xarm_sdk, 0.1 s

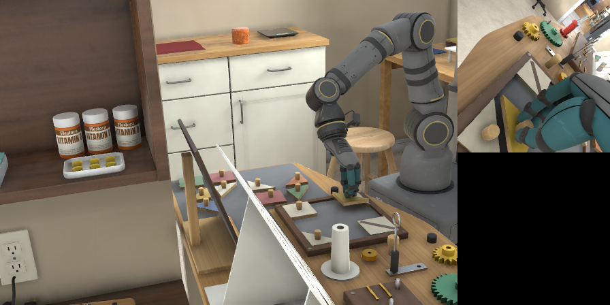R 425 148 47, 0 0 -100, 21 98 0, 5, tips 12 31 105, 20 48 106, 5 49 105. Base. Camera 1101 1042 568, -38 -85 -35, -90 43 -7
arm.set_servo_cartesian([425.0, 147.8, 47.0, 180.0, -0.1, 168.0])
arm.set_gripper_position(52)
arm.move_thumb(12.1, 30.5, 104.7)
arm.move_index(20.2, 47.5, 106.0)
arm.move_middle(5.3, 48.6, 105.2)
base.move(0.0, 0.0, 0.0)

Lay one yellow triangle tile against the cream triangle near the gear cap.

arm.set_servo_cartesian([424.3, 147.6, 45.8, 179.8, -0.3, 167.8])
arm.set_gripper_position(0)
arm.move_thumb(14.0, 39.7, 102.2)
arm.move_index(18.8, 41.9, 104.2)
arm.move_middle(5.2, 46.1, 103.8)
